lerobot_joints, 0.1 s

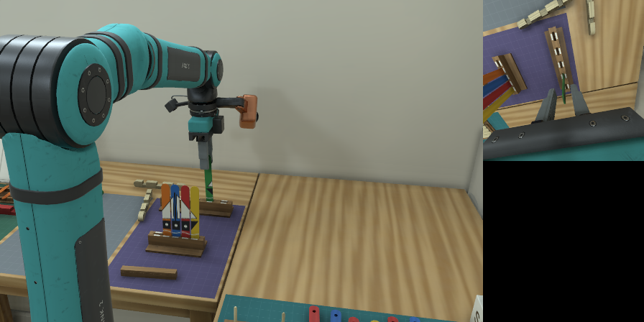R joints 14 -2 106 -2 75 86, 612 -148 138, -1 -3 -100, 98 -18 0, 28. Camera -426 -215 594, 92 -2 -40, -1 -100 1
{"j1.pos": 14.4, "j2.pos": -1.9, "j3.pos": 106.3, "j4.pos": -1.7, "j5.pos": 75.4, "j6.pos": 86.5, "grip.pos": 26}

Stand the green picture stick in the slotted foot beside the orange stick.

{"j1.pos": 14.5, "j2.pos": -1.9, "j3.pos": 106.3, "j4.pos": -1.7, "j5.pos": 75.4, "j6.pos": 86.4, "grip.pos": 0}
